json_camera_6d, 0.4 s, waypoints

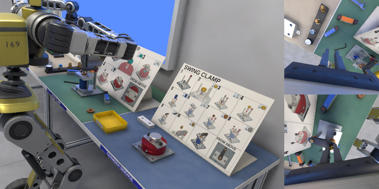R -293 -151 1306, -12 91 40, -39 32 -86, 12. L -405 -284 1460, -13 91 40, 82 32 -47, 19. Base. Camera 567, 12 -91 -40
{"right": {"position": [-0.293, -0.151, 1.306], "rotation": [0.914, 0.259, -0.313, -0.388, 0.325, -0.863], "gripper": 0.012}, "left": {"position": [-0.405, -0.284, 1.460], "rotation": [0.556, -0.264, 0.788, 0.821, 0.323, -0.471], "gripper": 0.019}, "base": [0.000, 0.000, 0.000]}

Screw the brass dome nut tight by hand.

{"right": {"position": [-0.293, -0.151, 1.306], "rotation": [0.914, 0.259, -0.313, -0.388, 0.325, -0.863], "gripper": 0.027}, "left": {"position": [-0.405, -0.284, 1.460], "rotation": [0.556, -0.264, 0.788, 0.821, 0.323, -0.471], "gripper": 0.019}, "base": [0.000, 0.000, 0.000]}
